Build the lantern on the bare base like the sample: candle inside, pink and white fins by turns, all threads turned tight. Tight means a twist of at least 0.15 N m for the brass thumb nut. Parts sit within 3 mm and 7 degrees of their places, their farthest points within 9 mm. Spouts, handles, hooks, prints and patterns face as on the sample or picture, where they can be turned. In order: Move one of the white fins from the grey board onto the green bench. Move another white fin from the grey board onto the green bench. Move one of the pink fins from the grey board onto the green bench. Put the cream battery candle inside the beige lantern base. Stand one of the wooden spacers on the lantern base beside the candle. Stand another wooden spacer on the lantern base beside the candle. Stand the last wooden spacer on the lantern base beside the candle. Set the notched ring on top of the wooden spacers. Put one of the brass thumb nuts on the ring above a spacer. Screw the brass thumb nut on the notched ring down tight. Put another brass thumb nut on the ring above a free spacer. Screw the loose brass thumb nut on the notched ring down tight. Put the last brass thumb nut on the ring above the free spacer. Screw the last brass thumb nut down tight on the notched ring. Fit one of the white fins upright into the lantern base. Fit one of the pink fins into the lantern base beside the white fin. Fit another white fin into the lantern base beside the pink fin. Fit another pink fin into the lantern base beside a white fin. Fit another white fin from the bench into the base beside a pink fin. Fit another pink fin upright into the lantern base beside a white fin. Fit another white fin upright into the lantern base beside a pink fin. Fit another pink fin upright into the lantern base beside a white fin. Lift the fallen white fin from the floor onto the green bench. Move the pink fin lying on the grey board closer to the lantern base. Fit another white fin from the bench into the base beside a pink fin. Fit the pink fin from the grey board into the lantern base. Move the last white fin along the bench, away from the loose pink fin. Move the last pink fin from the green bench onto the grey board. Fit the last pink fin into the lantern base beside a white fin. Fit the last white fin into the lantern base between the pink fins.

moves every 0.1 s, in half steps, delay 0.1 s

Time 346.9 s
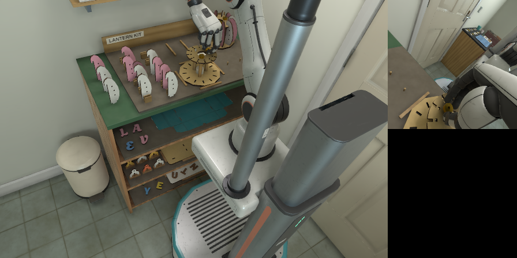C549 R525674530501600500565500424017t519546677i534586678m508584678r486556587l469557578e541582462

Rt501498500i500503500m500503500
Rt501498500i500503500m500504500
Rt501498499m500502500
R501498498502496501500
R501496498502482501500t501500500m500501500r500500503l500500502
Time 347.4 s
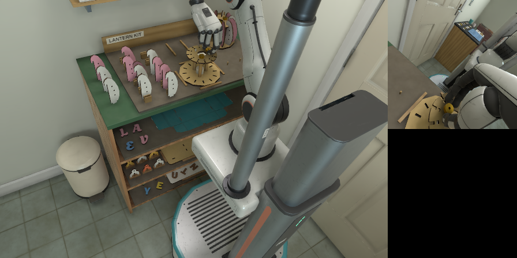C549 R526675530500600500564500423024t520543676i533590678m508587678r486556587l470557578e541582461

R501494496499464502500m500502500
R501496496500444500500r500500503l500500502
R501498496501426498500t501500500r500500503l500500502
R501498496501410498500l500500502
R502496499502400501500r500500503l500500502
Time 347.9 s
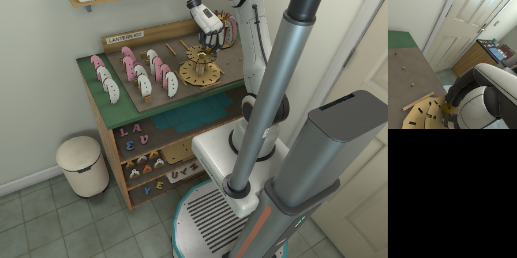C549 R526674530500600500592500462025t521543676i533590678m508589678r486556591l469557581e541574450

R501496498502394501500r500501502l500500502
R501496496502394499500
R503498497502394499500l501499501
R503496497502396501500l501499501
R503496497502400501500
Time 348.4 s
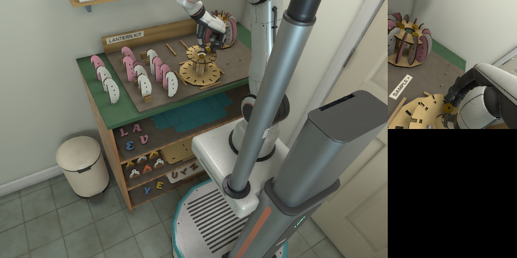C549 R526674530500600499583500556025t521543676i533590678m508589678r486557594l469557583e552562427

R503496497502404501500l500499501
R502498499503416503500
R502498499503430503500t500502500i500496500m501498500
R502500499503452503500t500504500i500494500m501496500
R502500501502472501500t500504500m500496500
